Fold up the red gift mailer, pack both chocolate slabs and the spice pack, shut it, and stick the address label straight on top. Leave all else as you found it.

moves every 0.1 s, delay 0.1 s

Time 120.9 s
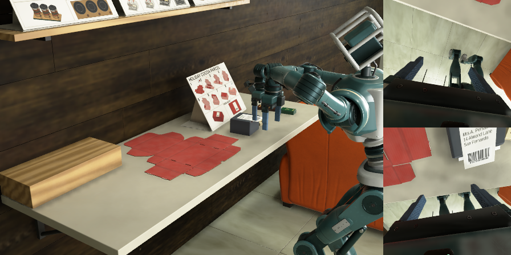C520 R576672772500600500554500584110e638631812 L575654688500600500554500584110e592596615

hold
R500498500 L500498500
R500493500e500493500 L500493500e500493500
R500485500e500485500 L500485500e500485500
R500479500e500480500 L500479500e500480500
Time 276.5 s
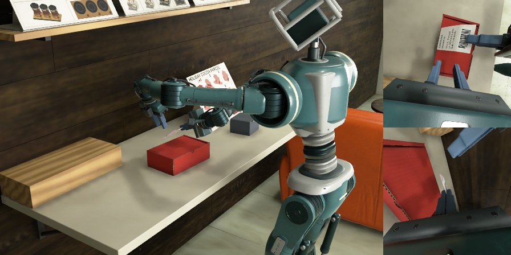C520 R485664714431541560469409527000e571619734 L466660704527591531575500434030e483600620

R498517490 L524528526
R500519491 L527533529
R503517492 L523532526500499500500
R505515493 L513532515e505514517
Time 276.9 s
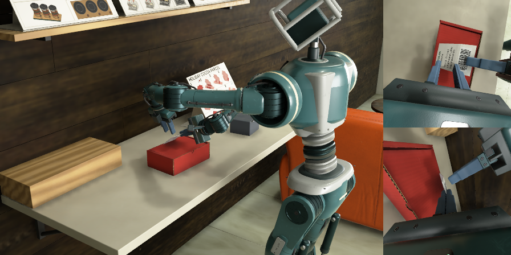C520 R485670711431541560469409527000e570623731 L475671714527591531575500434030e484605626

R506516493 L505531506e504513511
R506515494 L501519501
R506515495 L500506500
R505515496
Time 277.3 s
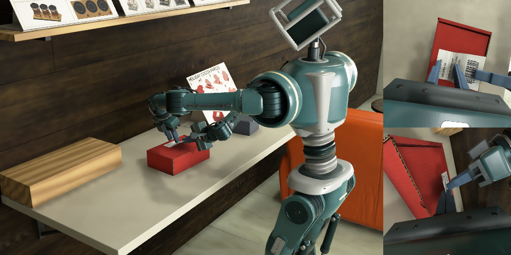C520 R488677708431541560469409526000e570627729 L477681717527591531576500435030e486611631

R503513497 L500501500
R502507498 L500504500
L500509500
L500511500
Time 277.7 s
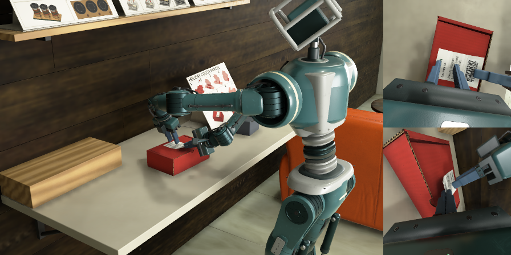C520 R489681707431541560469409526000e571630727 L477683717527591531576500435030e486611631

L500510500
L500508500
hold
hold
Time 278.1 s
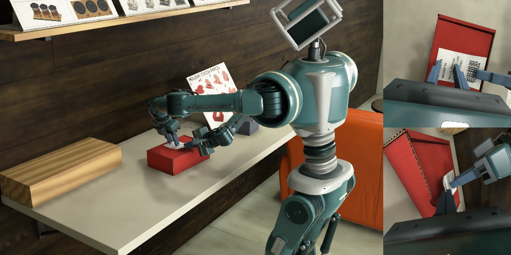C520 R489681707431541560469409527000e571630727 L477684717527591531576500435030e487613632

R500497499500500501514
R501496499500500501516
R502495498
R505497496500500500510
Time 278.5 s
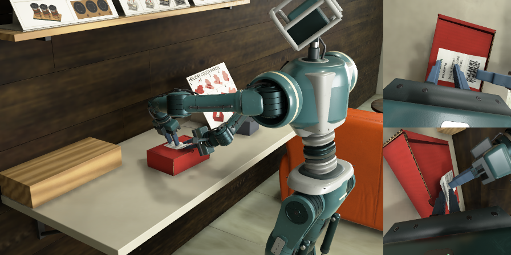C520 R489680707431540560470408526014e571630727 L477684717527591531576500435029e487613632

R511493492e499495502
R518489490500500500503e500493505
R526486503e508491519
R530485523e516488532
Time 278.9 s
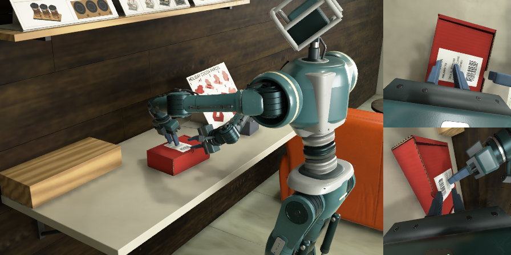C520 R496676703431540560470408526022e571629729 L477684717527591532576500435029e486613632

R531484534
R530485538500500499505
R529485541
R530485541e534481536 L501506499
